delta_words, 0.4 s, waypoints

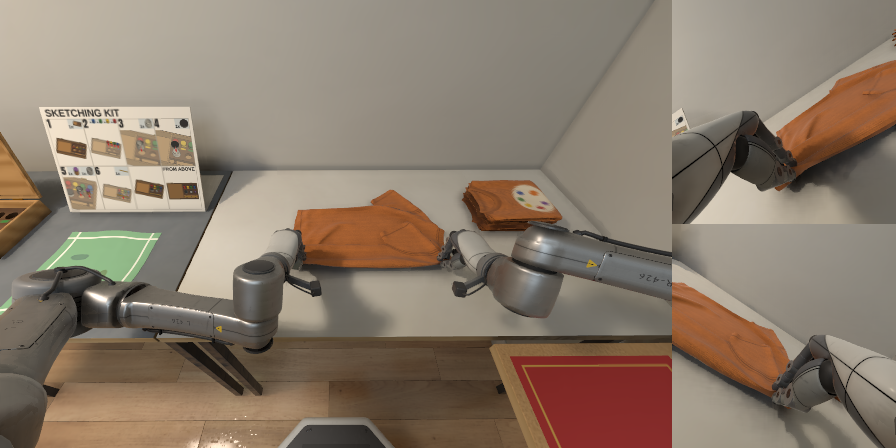R 268 521 379, -7 94 33, -1 -33 94, 0, tips 17 41 136, 25 54 135, 6 56 136, -11 52 131. L -92 520 382, 7 94 34, 0 34 -94, 0, tips 17 -40 135, 26 -51 135, 6 -53 135, -11 -51 131. Base. Head 0 46. Camera 559, 0 72 69, 100 0 0

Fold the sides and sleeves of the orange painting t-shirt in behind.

R down 8 near 12 tipaway 0 open 1t503522492i498492496m499495498r500501500 L down 8 near 13 tipaway 0t503479493i496509497m500505497r500500500 B500500500
